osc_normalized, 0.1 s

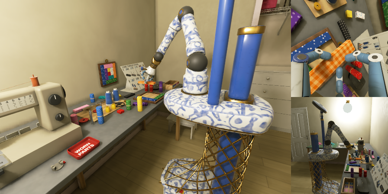R 522 -183 157, 54 0 -84, 41 -87 27, 39, tips 0 -31 133, 20 12 130, -25 14 133. Base. Camera -111 838 437, 50 -80 -34, -86 -52 -4

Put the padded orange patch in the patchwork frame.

[-0.002, -0.099, -0.090, 0.000, 0.000, 0.000, 0.65, 0.000, 0.008, -0.004, 0.000, 0.000, 0.000, 0.000, 0.000, 0.000, 0.000, 0.000, 0.000]
